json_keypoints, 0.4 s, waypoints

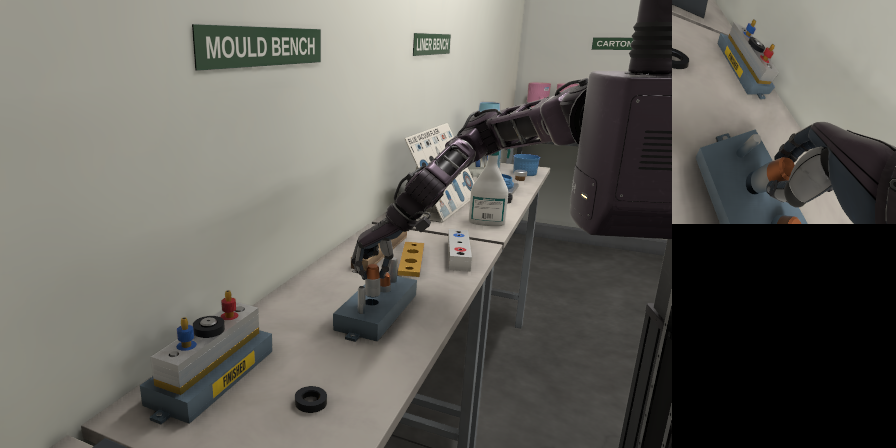R 449 -191 105, 0 -1 -100, 99 10 0, 22, tips 12 22 104, 20 56 105, 5 56 106, -9 35 47, -18 35 43. Base. Camera 365 852 559, 14 -94 -32, -99 -15 0
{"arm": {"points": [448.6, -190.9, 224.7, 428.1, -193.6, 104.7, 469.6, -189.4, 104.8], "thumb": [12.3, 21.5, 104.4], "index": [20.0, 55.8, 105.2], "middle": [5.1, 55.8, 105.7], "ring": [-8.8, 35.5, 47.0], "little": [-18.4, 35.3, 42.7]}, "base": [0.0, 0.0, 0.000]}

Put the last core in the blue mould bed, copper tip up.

{"arm": {"points": [448.9, -190.1, 215.6, 435.7, -192.1, 95.6, 462.6, -189.5, 95.6], "thumb": [14.8, 41.4, 98.0], "index": [19.0, 45.6, 102.3], "middle": [4.6, 44.9, 101.2], "ring": [-8.6, 35.2, 47.2], "little": [-18.1, 35.3, 42.6]}, "base": [-0.1, -0.2, 0.000]}
